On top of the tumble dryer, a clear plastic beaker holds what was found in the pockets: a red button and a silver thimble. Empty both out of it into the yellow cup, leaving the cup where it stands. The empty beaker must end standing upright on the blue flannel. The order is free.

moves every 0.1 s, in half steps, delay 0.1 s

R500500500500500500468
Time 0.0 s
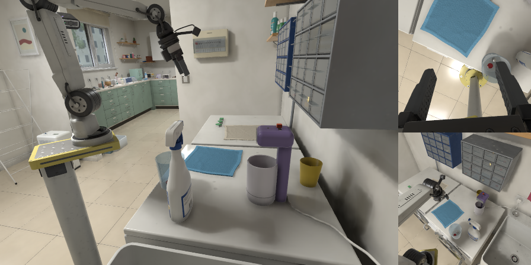C519 R489513437536592514530503405068

R507508497501502498500
R515520491505506496500
R525536483507510493500
R537552476510516488500
R542568468512522484500
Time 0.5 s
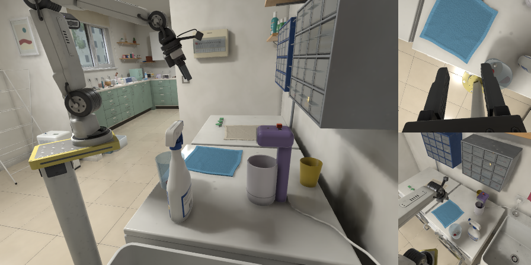C519 R493519435541590516525506403036

R546580461513528480500
R541586458510534478500
R534586455507538478500
R525584454501542479500
R516582453496544481500
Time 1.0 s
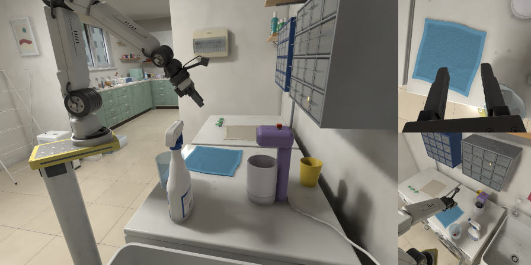C519 R503541424560580508497512401036

R507580452493544481500
R499580450495546482500
R491576454497550486500
R483564463498552489500
R475550472497552493500
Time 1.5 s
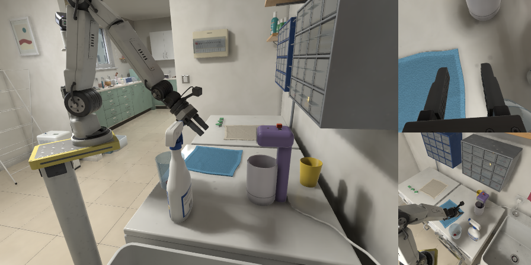C519 R503562411568570477457512410036

R470538481499550497500
R462528490499550502500
R453522496501552503500
R445516500500552504500
R436512504500552507500
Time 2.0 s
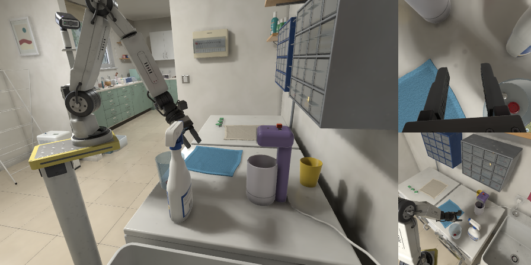C519 R493570408550569448421512440036

R431510508500552507500
R426510512502552508500
R422510514502550508500
R423510517502548508500
R431510515502544508500
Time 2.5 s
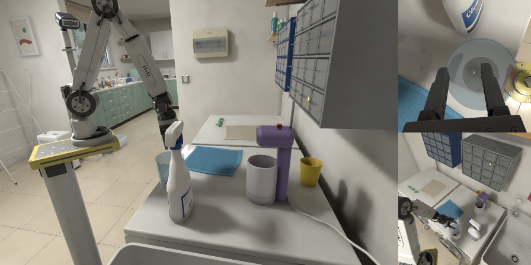C519 R476573410520571433403506477036

R441510514503538507500
R452510512503528507500
R466508509501520506500
R481504504501512503500
hold
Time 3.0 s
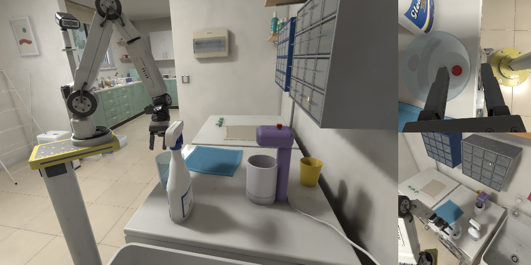C519 R461575414495573432400500508036

hold
R500502500
R499514494
R499528487
R497538482
R497540479
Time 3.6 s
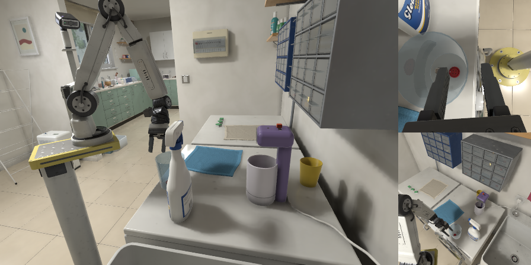C519 R460578413493573432400500510036

R497538482
R498530484
R499520490
R500514493
hold
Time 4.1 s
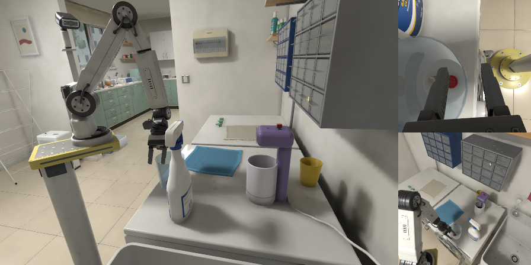C519 R459587408493573432400500510036

hold
hold
R500500500500500500464
hold
hold
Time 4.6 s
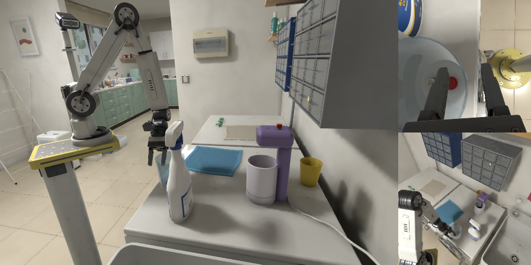C519 R459588408493573432401500510036

hold
R500500500
hold
R500492500
R502476501
R518464502498492503500
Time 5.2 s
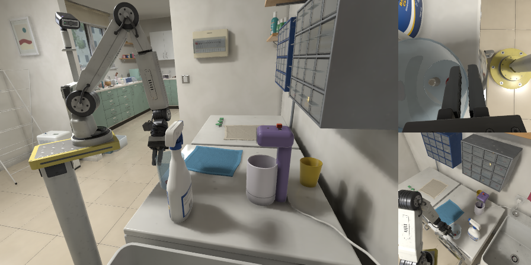C519 R459587408493573432401500510008

R544458505494480506500
R570456509489468510500
R588458514485460512500
R598462518482456513500
R601466520480456513500
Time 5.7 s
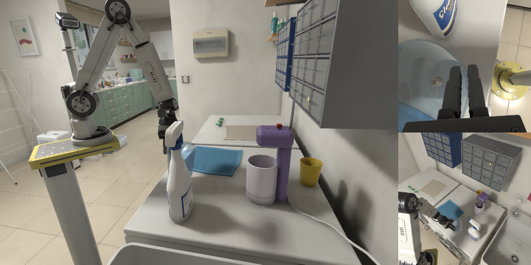C519 R473576410503568427401493489007

R602470518480456513500
R604472519480458513500
R603472521478458512500
R605474522475458513500
R605474522475458513500
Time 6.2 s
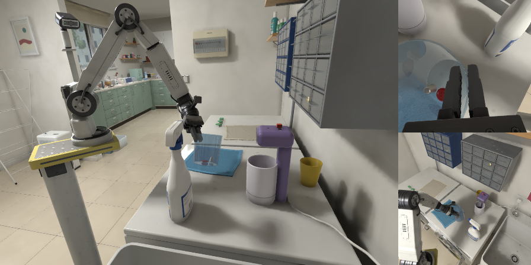C519 R498569414523557421412477458007

R603474521474460512500
R602476518472462510500
R602476518470462509500
R602476518469462508500
R602476518466464509500
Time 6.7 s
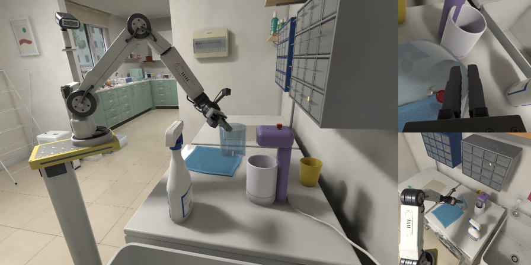C519 R528562420549539422438453437007

R601478513462466507500
R599480509461466506500
R595484504462468504500
R591486499463472505500
R579490491466478504500
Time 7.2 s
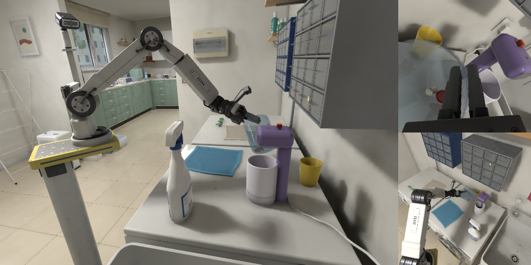C519 R555556423571518431462428442007

R565494487472482503500
R549498486477488502500
R535498489482492503500
R522500492489494502500
hold
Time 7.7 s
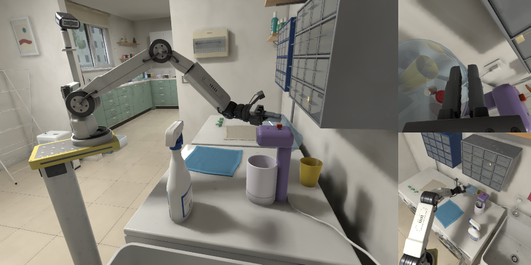C519 R571554421580504440472414457007

R501500498
hold
hold
R510502492496500500500
R520506484488500500500
R531512470480500501500
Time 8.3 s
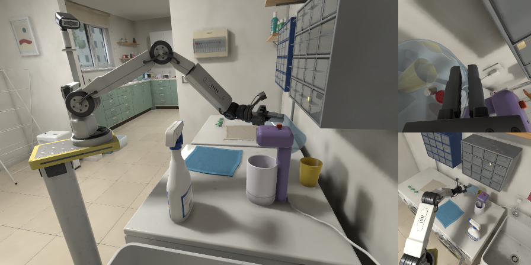C519 R573555420580503441473413459007

R539514458476502504500
R542516446473502504500
R543516437473502504500
R543512433475504505500
R543506433480506506500
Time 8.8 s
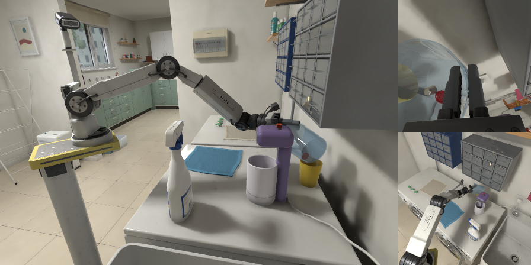C519 R582558409580494440475406477007

R543506433487506506500
R542508439491506506500
R526506467484504502500
R509502501477500499500
R499502516476500497500
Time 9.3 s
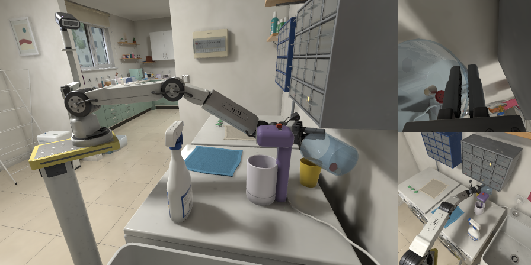C519 R593560392577489437479402492007

R498500518481500497500
R497500515483500496500
R499498513485500497500
R500500512487500499500
R500498512488500497500
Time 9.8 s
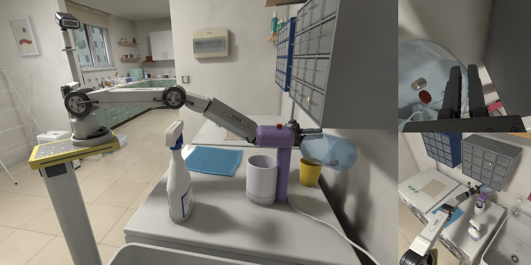C519 R593560396576475441477403512007

R497502512485500497500
R497502512485500497500
R499500513485500497500
R499502513487500499500
R497500512486500496500
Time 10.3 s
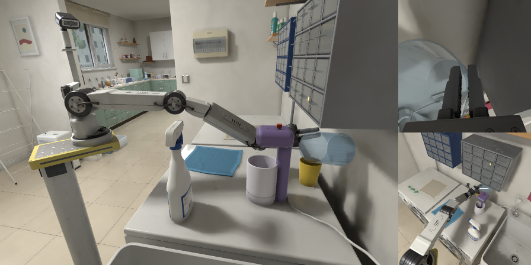C519 R593560399576466444475406523007

R497502512485500497500
R499502513485500497500
R499502513485500497500
hold
R499500502
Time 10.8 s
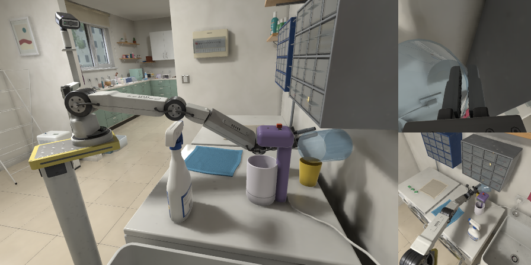C519 R592561403575457450473411537007

R500498500498500499500
R500500500
hold
R500498500502500501500
R501494506508498503500
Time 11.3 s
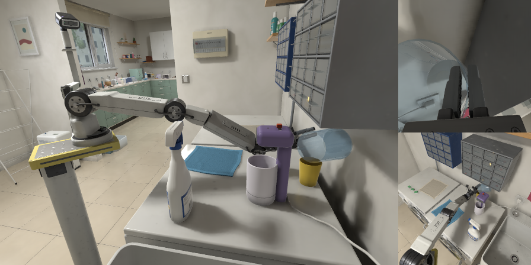C519 R592561403575456451473412538007

R500490514516498505500
R495488523527496510500
R489484531536496514500
R478480538545494515500
R467482543550494515500
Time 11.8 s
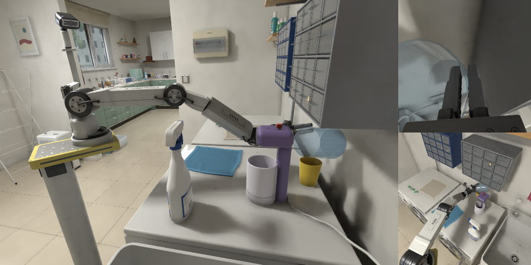C519 R592559407578468447477406524007

R457486544551494516500
R450490541551494516500
R440496538553494513500
R434502536555496511500
R428512530555500511500
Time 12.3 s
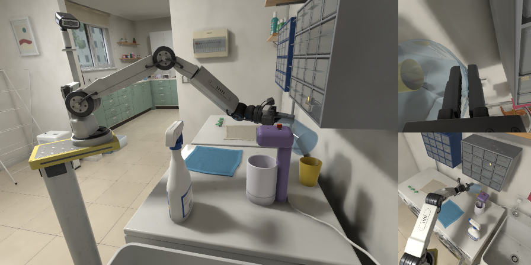C519 R579555419584508446492404472007

R425520528555502511500
R421526527553504510500
R417528525552506507500
R414532526553508506500
R413532528553510506500
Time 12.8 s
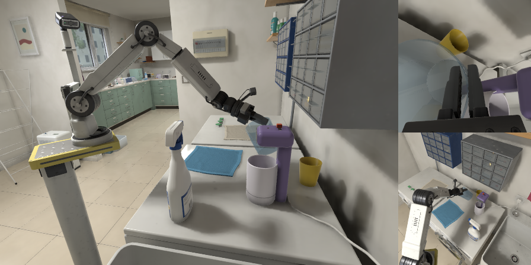C519 R558560427581541457498429429007

R411532531552514507500
R410534533551516506500
R412534534549520505500
R412536536549522505500
R415540536548522507500
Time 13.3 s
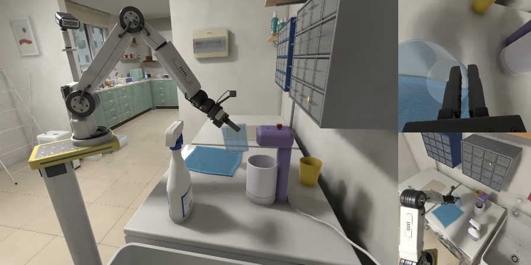C519 R535569435573562472489470405007

R421546535542520508500
R437548531533518507500
R454546523525516506500
R474540514514510504500
R490532505506504502500
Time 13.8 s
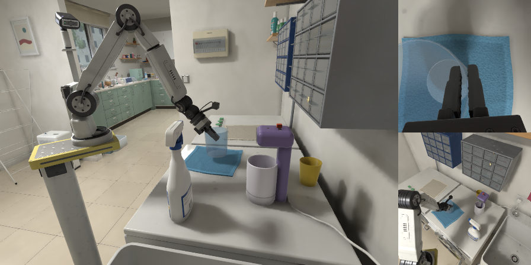C519 R517580443566573483474500403007

R497522501
R500514500
R502506501
hold
hold
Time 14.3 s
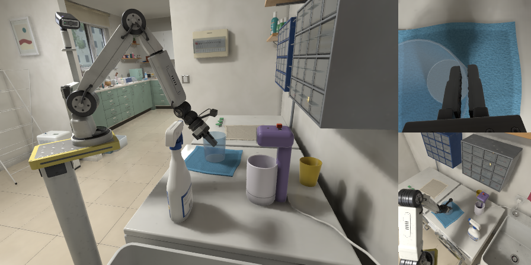C519 R515586444565575484471504404007

R500502500500500500529
hold
hold
hold
hold
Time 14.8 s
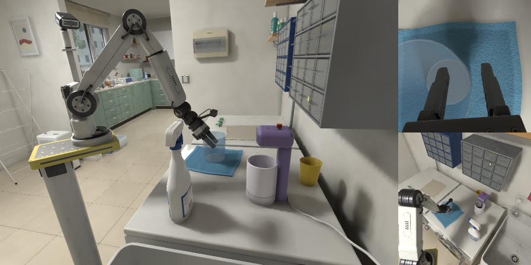C519 R515587444565575484471505404036

hold
R497492501
R492480502
R481460504
R469438508
R462420511
R457410511
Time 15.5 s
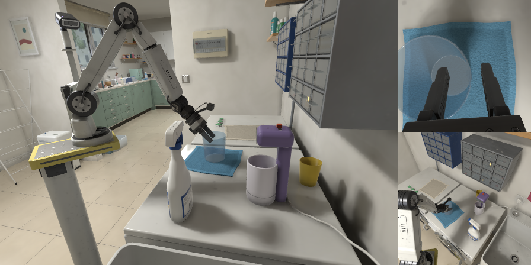C519 R512581445565575484471505404036

R460416510
R467434507
R478460505
R492484502
hold
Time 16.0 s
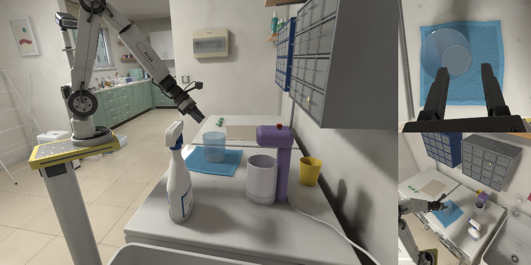C519 R502560448565575484471505404036

R500500500
hold
hold
hold
hold
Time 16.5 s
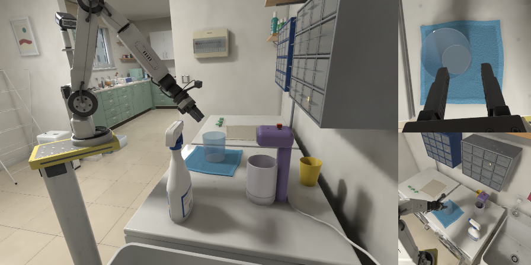C519 R501559448565575484471504404036

hold
hold
hold
hold
hold
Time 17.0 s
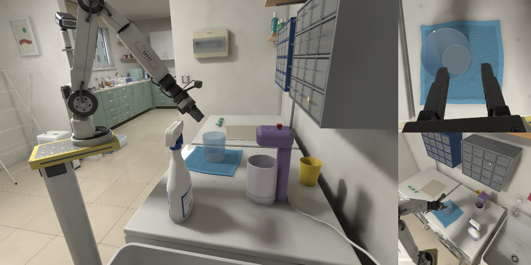C519 R501559448565575484471505404036

done
